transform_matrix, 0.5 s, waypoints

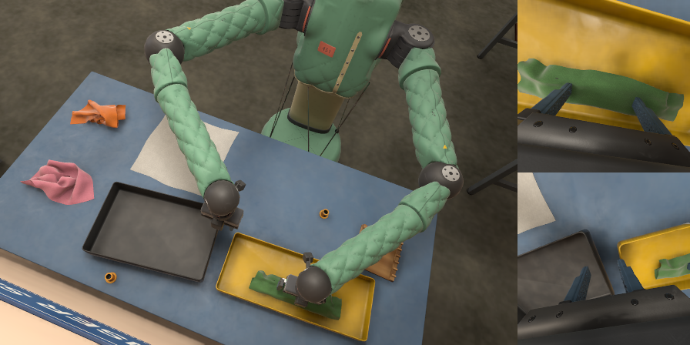R 920 -151 123, 0 0 -100, -1 100 0, 50. L 1014 142 34, 0 0 -100, -4 100 0, 110. Base. Camera 1199 -26 1089, -45 -8 -89, -35 93 9
right matrix: -1.000 -0.010 0.001 0.920 -0.010 1.000 0.003 -0.151 -0.001 0.003 -1.000 0.123; gripper: 0.050
left matrix: -0.999 -0.036 -0.004 1.014 -0.036 0.999 0.001 0.142 0.004 0.001 -1.000 0.034; gripper: 0.110
base: 0.000 0.000 0.000

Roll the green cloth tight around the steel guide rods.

left matrix: -0.999 -0.037 -0.004 1.021 -0.037 0.999 0.005 0.142 0.004 0.006 -1.000 0.032
